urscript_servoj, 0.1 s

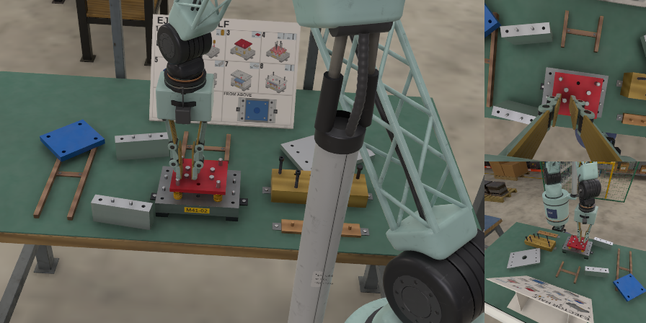R joints -42 36 116 -1 29 43, 537 448 113, 0 -1 -100, 0 -100 1, 24. Torso joints 163. Base. Camera -619 326 1069, 78 -1 -63, 3 -100 5
servoj([-0.7274, 0.6218, 2.0221, -0.0159, 0.5067, 0.7434])
rq_move(221)
set_torso([0.163])
set_base([0.000, 0.000, 0.0000])

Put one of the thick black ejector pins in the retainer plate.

servoj([-0.7185, 0.5875, 2.0228, -0.0158, 0.5396, 0.6819])
